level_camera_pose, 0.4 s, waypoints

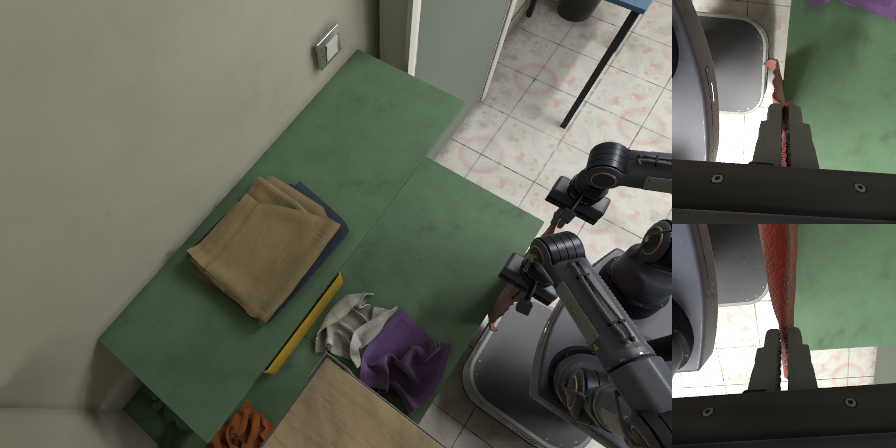R 431 993 416, -6 99 -8, -81 0 59, 5. L 305 992 244, -7 99 -8, -81 0 59, 4. Base. Camera 2070, -9 91 40, 100 10 0
R608748354494599492419500559005 L576748311493599492419500559004 B500500500

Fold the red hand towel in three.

R598748361494599492419500559007 L566748318494599492419500559000
